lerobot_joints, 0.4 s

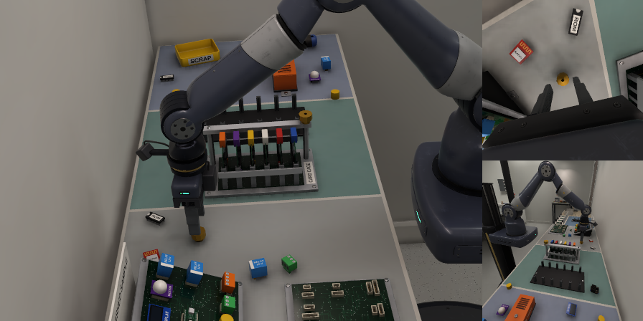R joints -11 53 71 0 56 13, 583 107 51, 0 0 -100, -2 -100 0, 42. Torso joints 541. Base. Camera 379 1044 865, 10 -80 -59, -100 -7 -7
{"j1.pos": -11.4, "j2.pos": 53.0, "j3.pos": 71.4, "j4.pos": 0.1, "j5.pos": 55.7, "j6.pos": 12.5, "grip.pos": 39, "t1.pos": 540.7, "forward.pos": 0.0, "left.pos": 0.0, "turn_left.pos": 0.0}

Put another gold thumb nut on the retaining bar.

{"j1.pos": -11.4, "j2.pos": 55.6, "j3.pos": 71.8, "j4.pos": 0.1, "j5.pos": 52.8, "j6.pos": 3.2, "grip.pos": 39, "t1.pos": 540.7, "forward.pos": 0.0, "left.pos": 0.1, "turn_left.pos": 0.0}
